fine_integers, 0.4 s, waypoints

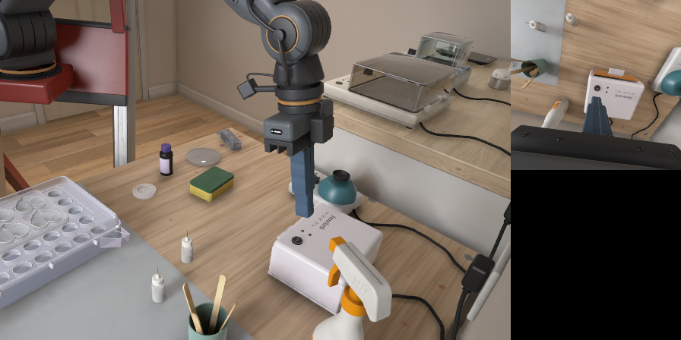R 482 616 155, 14 18 -97, -79 61 0, 0. Camera 981 483 523, -85 8 -52, 4 99 10
48226,61649,15528,-12879,26369,1525,0

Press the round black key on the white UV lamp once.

48694,62612,12940,-13608,25715,1786,6
